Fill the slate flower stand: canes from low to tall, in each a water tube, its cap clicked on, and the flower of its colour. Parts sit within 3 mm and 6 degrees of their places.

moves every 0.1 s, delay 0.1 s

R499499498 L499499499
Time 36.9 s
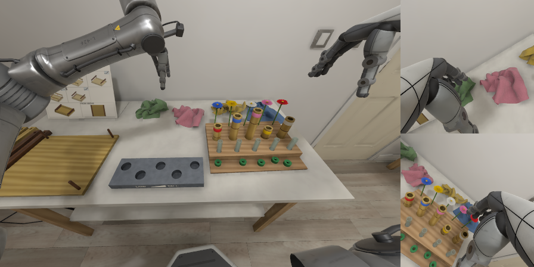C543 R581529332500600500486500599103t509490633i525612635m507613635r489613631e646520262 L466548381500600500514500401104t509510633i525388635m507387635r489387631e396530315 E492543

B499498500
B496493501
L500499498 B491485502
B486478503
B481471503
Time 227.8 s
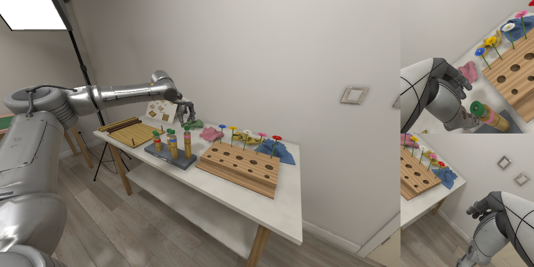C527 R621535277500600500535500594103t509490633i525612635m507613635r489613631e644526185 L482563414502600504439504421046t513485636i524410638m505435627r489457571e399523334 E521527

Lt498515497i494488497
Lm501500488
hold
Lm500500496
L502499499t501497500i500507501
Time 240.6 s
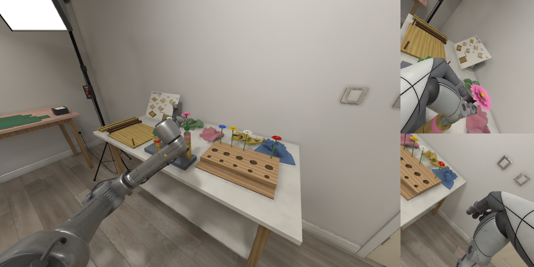C527 R621535277500600500535500594103t509490633i525612635m507613635r489613631e644526185 L480561415562523575579488439000t516463635i518447635m507452571r489455563e412606331 E521527

Lt500503499i499491500
Lt499507499i498482500m500501504r500501504
Li499488499m500500506r500501506
Lt499503500i499494500m500500502r500501506
L499499498i499500500m500500502r500501504
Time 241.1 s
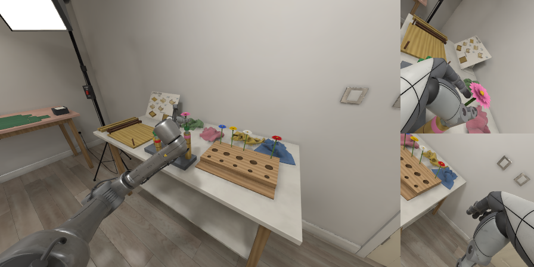C527 R621535277500600500535500594103t509490633i525612635m507613635r489613631e644526185 L480561415562523575579488439011t515469634i517431635m507453576r489456568e412606331 E521527

L495499494t499503500i499497500m500500502r500501503
L490498488t499507500i500493500
L483497479i500493500m500500502r500500501
L479494473m500500502e481502489
L483485474t500501500m500500502e485495496
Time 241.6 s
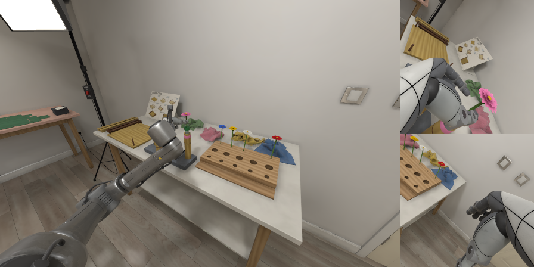C527 R621535277500600500535500594103t509490633i525612635m507613635r489613631e644526185 L475560409562523575578488439020t514475634i516425635m507453578r489457571e409607328 E521527

L492475479e496487507
L507465488m500500501e512479520
L521460497e524472529
L534462505501501501500e534470531
L543468512502502501500e539474528
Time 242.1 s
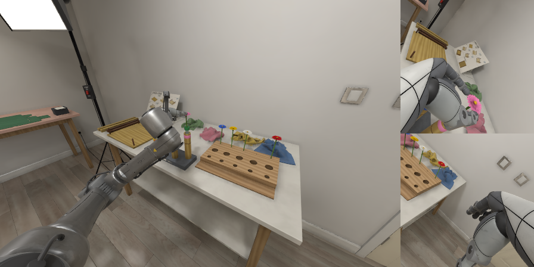C527 R621535277500600500535500594103t509490633i525612635m507613635r489613631e644526185 L480543403562522575578489439021t514475634i516423636m507453580r489457571e414596337 E521527

L548479517502503501500e540480523
L549491520502503502500e538487517
L548504522502503502500e534495510
L546514524502503501500e530502505
L542525524502503501500e524508501
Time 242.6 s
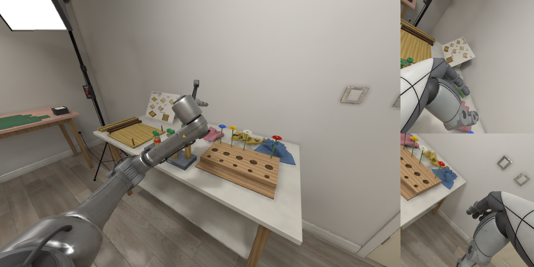C527 R621535277500600500535500594103t509490633i525612635m507613635r489613631e644526185 L506540414565522573576493435021t514475634i516423635m507453580r489457571e433589345 E521527

L537533524503503501500e519514497
L529539524503503501500e514517494
L524545524502503501500e509519492
L518550523502503501500e505520491
L512552523502503501500e503521490
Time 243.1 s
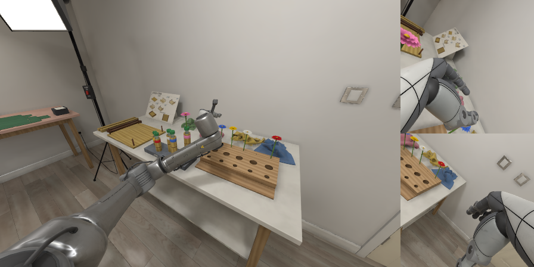C527 R620536277500600500535500594103t509490633i525612635m507613635r489613631e644526185 L522561427567522571573498431021t514475634i516423636m507453580r489457571e440597343 E521527

L507553522502503501500e501521490
L504553522502503501500
L502550523502502501500e510524487
L502544522501502501500e514521488
L503531518
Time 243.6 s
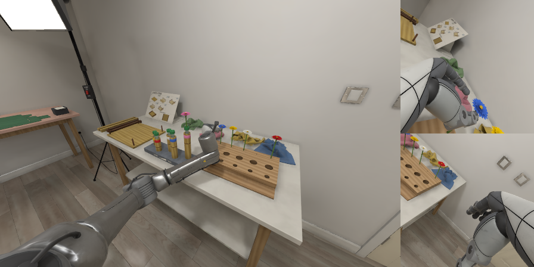C527 R620535277500600500535500594103t509490633i525612635m507613635r489613631e644526185 L525584438569521569570502429021t514475634i516423636m507453580r489457571e442605338 E521527

L504518512e514507496
L502507506e511505497
hold
hold
hold
L501501502t500498500i500502500
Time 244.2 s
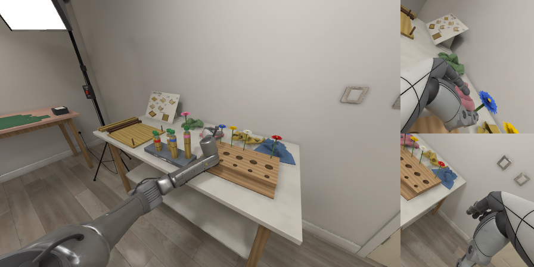C527 R620535277500600500535500594103t509490633i525612635m507613635r489613631e644526185 L527590442570521568569502428021t514475634i516423636m507453580r489457571e447609336 E521527

L505502505t501495500i500505500
L510503510t501495500i500505500
L512504513t501495500i500505500
L510503512t501496500i500505500
L506501508t501496500i500505500
